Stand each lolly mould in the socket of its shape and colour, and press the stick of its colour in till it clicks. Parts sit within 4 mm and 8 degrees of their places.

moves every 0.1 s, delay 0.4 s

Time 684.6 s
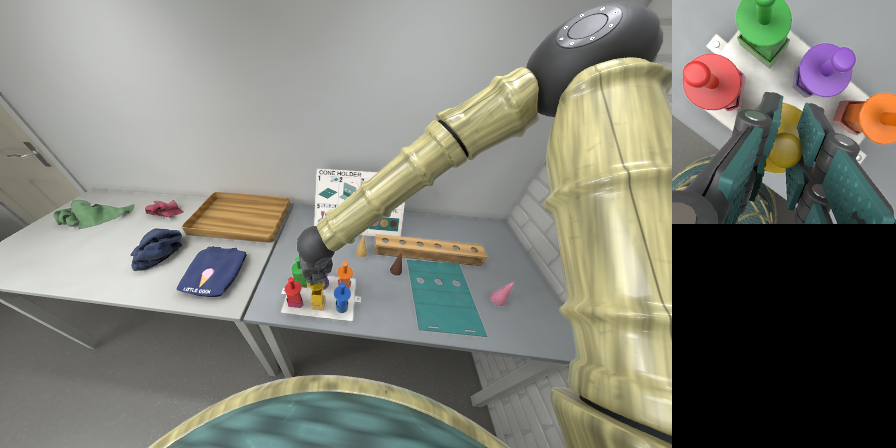C541 R483648355491594532596500526015e576511337

R501500500
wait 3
R500504500
R501510499
R501514499501500500500e499512508
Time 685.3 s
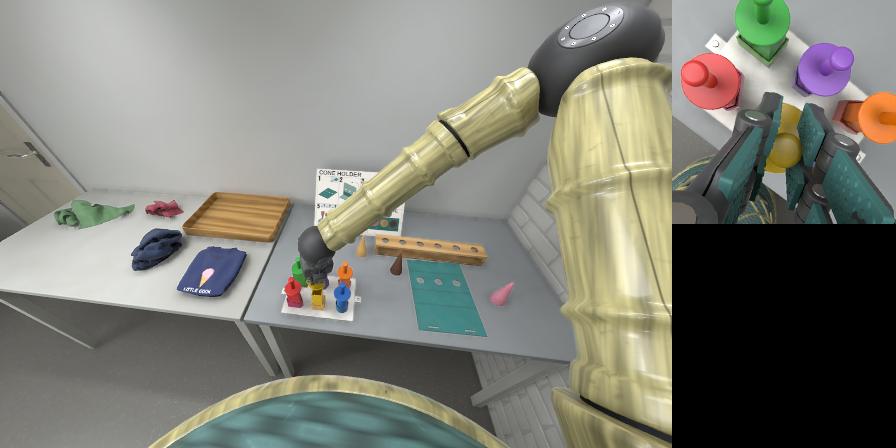C541 R483648355491594532596500526015e576511337

R500516500
R500517500
R500517500
R500515499
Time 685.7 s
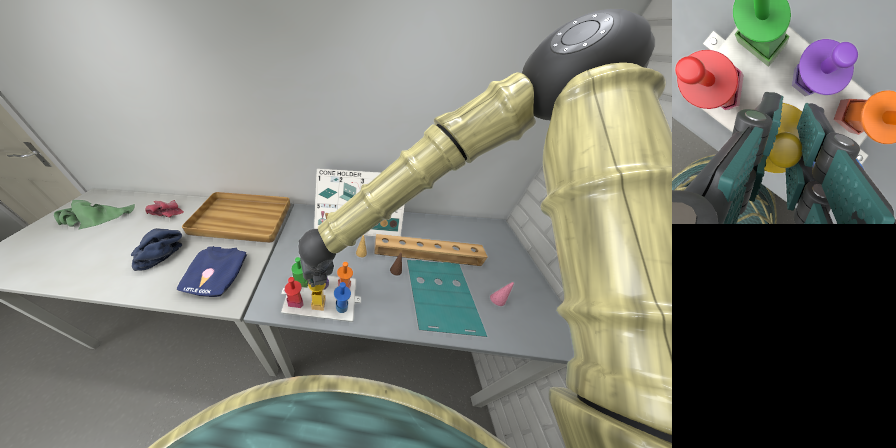C541 R483651355491594533596500526015e576513338

R500512499
R500510500
R500510499
R500510499
